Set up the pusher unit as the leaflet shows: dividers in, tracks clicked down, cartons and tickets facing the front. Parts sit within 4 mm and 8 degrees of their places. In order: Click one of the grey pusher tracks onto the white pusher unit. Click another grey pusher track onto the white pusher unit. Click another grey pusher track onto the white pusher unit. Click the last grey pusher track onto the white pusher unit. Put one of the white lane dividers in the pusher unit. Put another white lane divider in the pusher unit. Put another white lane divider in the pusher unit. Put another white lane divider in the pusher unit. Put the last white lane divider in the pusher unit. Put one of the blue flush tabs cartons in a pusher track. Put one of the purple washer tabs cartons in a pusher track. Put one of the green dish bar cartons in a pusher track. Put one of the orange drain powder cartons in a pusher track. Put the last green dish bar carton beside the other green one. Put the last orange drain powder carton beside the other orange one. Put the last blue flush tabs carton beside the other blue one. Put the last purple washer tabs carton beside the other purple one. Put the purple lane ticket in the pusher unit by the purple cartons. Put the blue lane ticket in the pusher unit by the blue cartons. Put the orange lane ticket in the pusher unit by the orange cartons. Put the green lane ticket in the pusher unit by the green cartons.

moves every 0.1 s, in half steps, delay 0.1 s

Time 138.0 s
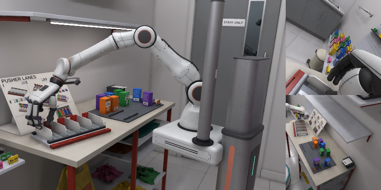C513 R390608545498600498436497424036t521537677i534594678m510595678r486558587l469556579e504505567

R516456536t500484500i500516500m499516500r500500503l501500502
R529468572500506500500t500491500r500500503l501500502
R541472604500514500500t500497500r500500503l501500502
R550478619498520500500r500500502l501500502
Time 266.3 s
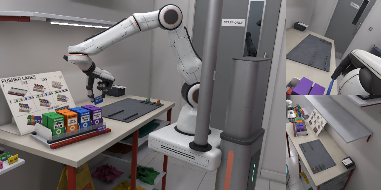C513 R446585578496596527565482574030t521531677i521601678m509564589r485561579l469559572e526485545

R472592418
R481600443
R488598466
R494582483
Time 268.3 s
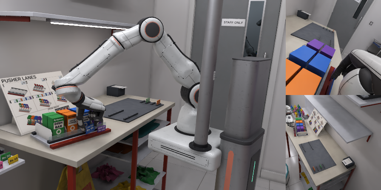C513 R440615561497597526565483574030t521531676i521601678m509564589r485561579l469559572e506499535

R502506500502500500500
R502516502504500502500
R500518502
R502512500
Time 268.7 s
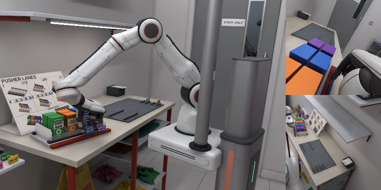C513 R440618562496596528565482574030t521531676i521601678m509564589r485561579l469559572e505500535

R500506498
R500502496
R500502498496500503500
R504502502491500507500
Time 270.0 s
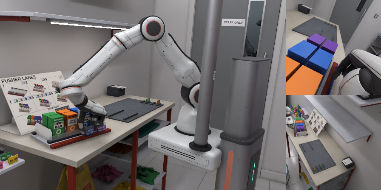C513 R440621562490597521566491574030t521532676i521602678m509564589r485561579l469559572e507498537

Ri500501500
R502496500t500498500i500501500
Rt500497500i500502500
R502494502t500494500i500505500m500500502r500499501l500499501
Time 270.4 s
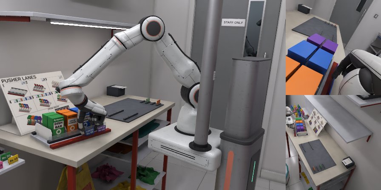C513 R440620562490597521566491574033t520530676i521604678m509564589r485561579l469559572e507498537

R502492502t500494500i500506500m500499508r500498506l501498505
R502488500t501496500i501504500m500499508r500498505l500498504
R502482500m500500509r500498509l501498508
R502474500i500499499m500500508r500500506l501499505
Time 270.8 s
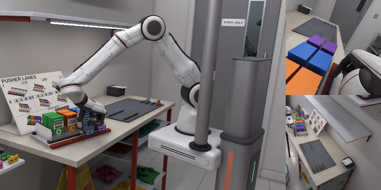C513 R440619562490597521566491575041t521524676i521610678m509563597r486559584l469557576e508497537

R504464500i500499500m500499507r500500505l501500504
R502454502r500500503l501500502
R505442505r500500503l501500502
R508434513500498500500m500500501l500500502
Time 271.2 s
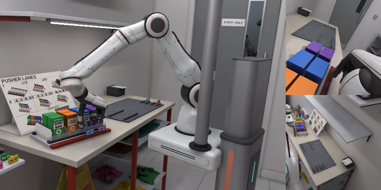C513 R440610562490597521566491575040t522524676i522609678m509562605r486558591l469556582e512494537

R524432535498496500500r500499502l500500502
R539434561498494500500
R552444587498494502500r500499501l501499501
R562454604500496502500
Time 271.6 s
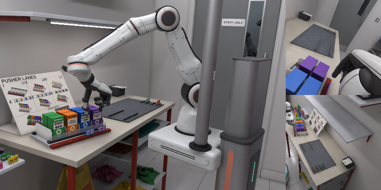C513 R447595574488598518563493577040t521524676i522609678m509562605r486557593l469556584e527485544

R567464613500496500500
R569474613500496500500
R569484613500496500500
R570490618502496500500
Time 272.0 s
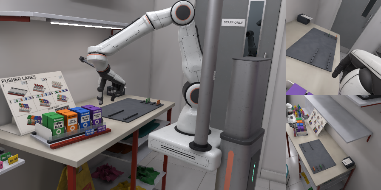C513 R459590595487598516560495580040t521524676i522609678m509562605r486557594l470555584e540480549

R570494618502496500500
R570498616502496500500
R572502620502496500500
R572506620502496500500
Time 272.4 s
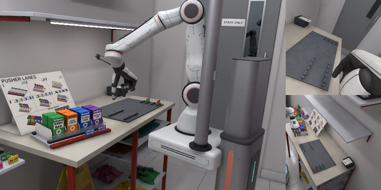C513 R474589621486598514557497582040t521524676i522609678m509562605r486557594l470555584e552478552

R568508615502496500500
R570510618502496498500
R568512617502498498500
R568514617502498500500
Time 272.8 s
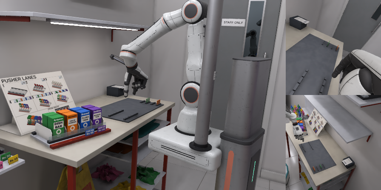C513 R490591649485598511553499585040t521524676i522609678m509562605r486557594l470555584e555478555

R568516615502498500500
R568518615504498500500
R570520618504498500500
R568520615502498500500
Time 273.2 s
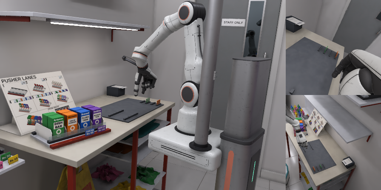C513 R502595671484598510551500586040t521524676i522609678m509562605r486557594l470555584e552479562

R570520618502498500500
R568522617504498500500
R566522615504498499500
R568524615502498498500
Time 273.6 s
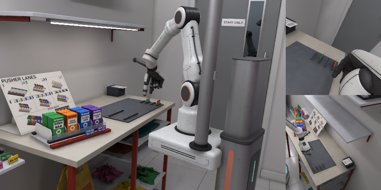C513 R516599696483598508549501587040t521524676i522609678m509562605r486557594l470555584e550483577

R569528613
R567532613504500500500
R558534600504500500500
R552536585
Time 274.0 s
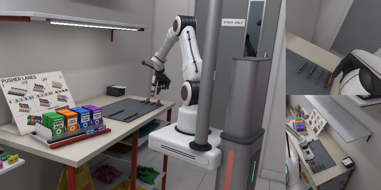C513 R529606721483598507547502588040t521524676i522609678m509562605r486557594l470555584e551491595

R535532557
R518528531
R507516511
hold
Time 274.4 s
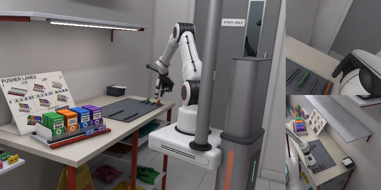C513 R536612732483598508547501588040t521524676i522609678m509562605r486557594l470555584e553499606

hold
hold
hold
hold
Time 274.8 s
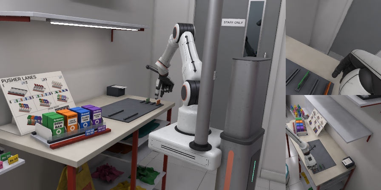C513 R536613732483598509548500588040t521524676i522609678m509562605r486557594l470555584e552500606

R498496498
R497496496
hold
hold
hold
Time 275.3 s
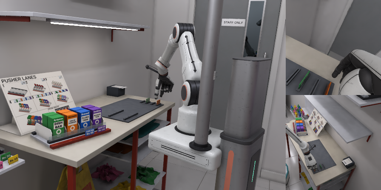C513 R535612732483598509548500588040t521524676i522609678m509562605r486557594l470555584e552499606

R502510498
R502522498
R502532498
R502532498
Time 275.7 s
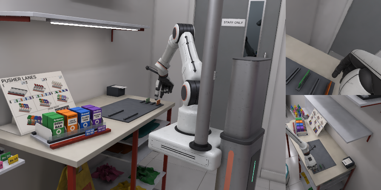C513 R536615732483598508548500588040t521524676i522609678m509562605r486557594l470555584e552500607

R502526496
R500516496
R500506498
hold
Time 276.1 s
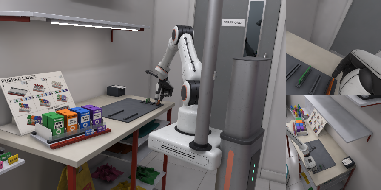C513 R536621732483598509548500588040t521524676i522609678m509562605r486557594l470555584e552503609

R500498498
hold
Rt500503501i500497500
Rt500505501i500494500
Rt500505500
Rt500506500i500494500
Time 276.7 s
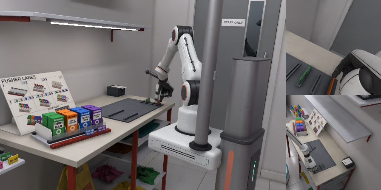C513 R536622732483598509548500588037t522526677i522606678m509562605r486557594l470555584e552503610

Rt500506500i500494500
Rt499500500i500498500
Rt500505499i500494499m500500499r500500499
Rt501511497i501489497m500500496r500500496l501501497
